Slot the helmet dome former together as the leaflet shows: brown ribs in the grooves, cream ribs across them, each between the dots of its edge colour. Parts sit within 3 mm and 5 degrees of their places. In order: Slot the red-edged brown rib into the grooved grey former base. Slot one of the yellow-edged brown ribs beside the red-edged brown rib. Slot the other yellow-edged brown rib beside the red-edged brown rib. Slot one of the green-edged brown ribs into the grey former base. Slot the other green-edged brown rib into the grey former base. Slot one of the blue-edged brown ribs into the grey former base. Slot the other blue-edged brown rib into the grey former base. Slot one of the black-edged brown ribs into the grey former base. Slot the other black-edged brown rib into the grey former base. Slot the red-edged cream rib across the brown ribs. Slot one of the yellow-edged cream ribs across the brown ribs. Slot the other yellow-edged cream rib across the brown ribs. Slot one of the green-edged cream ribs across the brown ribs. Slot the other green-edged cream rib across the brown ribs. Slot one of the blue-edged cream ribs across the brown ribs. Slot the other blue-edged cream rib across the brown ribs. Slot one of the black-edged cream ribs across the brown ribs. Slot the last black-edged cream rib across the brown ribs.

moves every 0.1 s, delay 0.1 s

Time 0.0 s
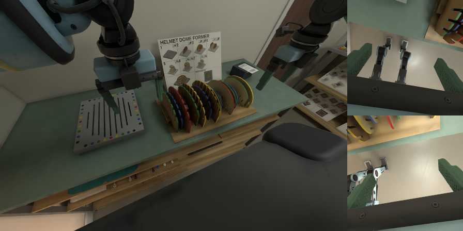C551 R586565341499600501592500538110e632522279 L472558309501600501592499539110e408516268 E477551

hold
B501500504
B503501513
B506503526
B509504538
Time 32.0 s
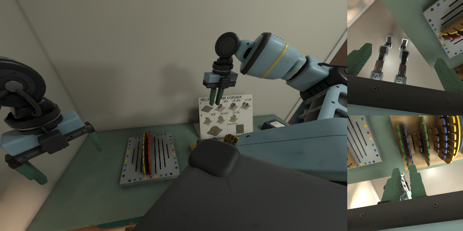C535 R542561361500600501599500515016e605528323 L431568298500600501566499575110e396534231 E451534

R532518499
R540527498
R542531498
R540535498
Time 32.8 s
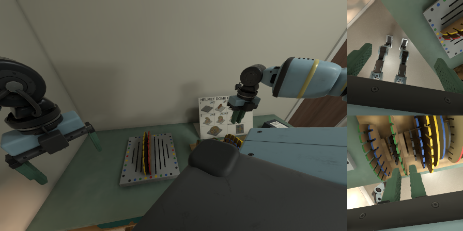C535 R575590360500600501599500515016e618523297 L431568298500600501566499575110e396534231 E451534

R538540498e507508485
R534540498
R528539499
R520534499
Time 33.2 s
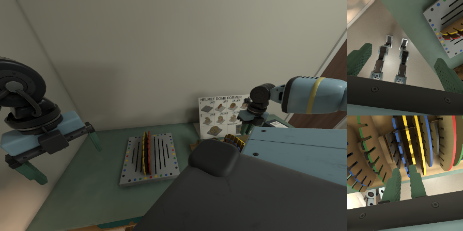C535 R588605359500600501599500515016e620527293 L431568297500600501566499575110e396534231 E451534

R513529499
R506521500
R502514500
R500508500
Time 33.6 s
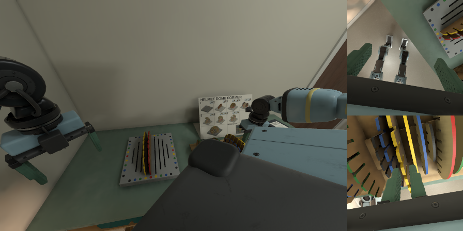C535 R591615359500600501599500515016e620528294 L431568297500600501566499575110e396534231 E451534

hold
hold
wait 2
R498501501
R497503502500499500500
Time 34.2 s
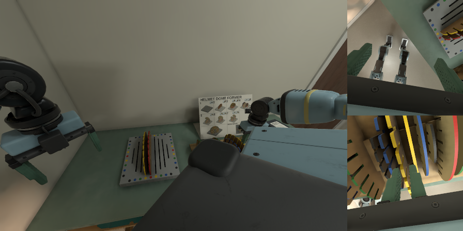C535 R591616359500600501599500515016e620528295 L431568297500600501566499575110e396534231 E451534

R496509502
R496514502500498500500
R497516502e500508507
R499515500
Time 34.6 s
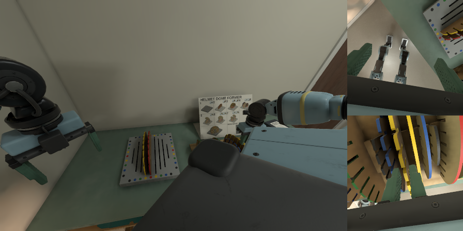C535 R590621360500600501598500517016e620531298 L431568297500600501566499575110e396534231 E451534

R500511500
R500507500
hold
hold
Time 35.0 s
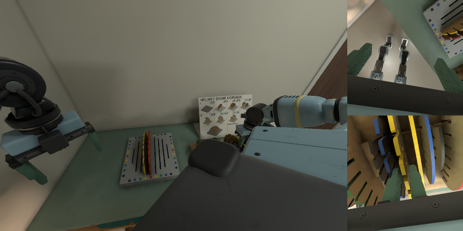C535 R590624360500600501598500517016e620532299 L431568298500600501566499575110e396534231 E451534

R500500500500500500484
hold
hold
hold
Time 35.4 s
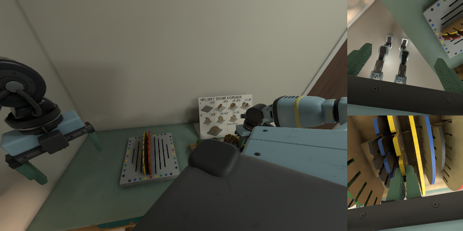C535 R590624360500600501598500517006e620532299 L431568298500600501566499575110e396534231 E451534

R500499500
R500495500
R500489500
R500479500
